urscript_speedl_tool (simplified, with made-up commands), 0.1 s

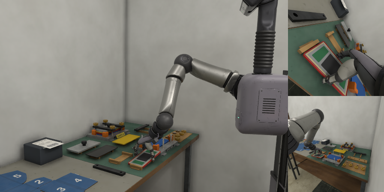R 12 436 1099, 7 99 11, -86 0 51, 70, tips 13 -2 105, 20 82 106, 6 81 105, -8 34 51. Base. Camera 1307, 0 15 99, 100 -2 0

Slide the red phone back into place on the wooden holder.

speedl(in_tool([0.012, -0.001, -0.022, -0.05, 0.31, 0.00]), a=5)
rq_move(79)
set_thumb([0.000, 0.000, 0.000])
set_index([0.000, 0.000, 0.000])
set_middle([0.000, 0.000, 0.000])
set_ring([0.000, 0.000, 0.000])
set_base([0.000, 0.000, 0.00])
